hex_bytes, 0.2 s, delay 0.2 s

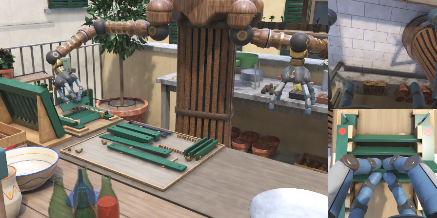R -502 601 2004, 48 82 -30, -87 42 -25, 12, tips 0 -16 178, 15 -1 177, -2 16 178, -15 2 178. L 591 484 1584, 0 100 0, -95 0 -30, 195, tips 0 110 179, 110 0 179, 0 -110 179, -110 0 179. Base. Camera 728, 0 31 95, 100 -1 0

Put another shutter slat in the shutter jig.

67391C74784584F80DFF48008008008008008008008008008008008007FE8057FE800800800000800800800800800800800800800800800800800800800
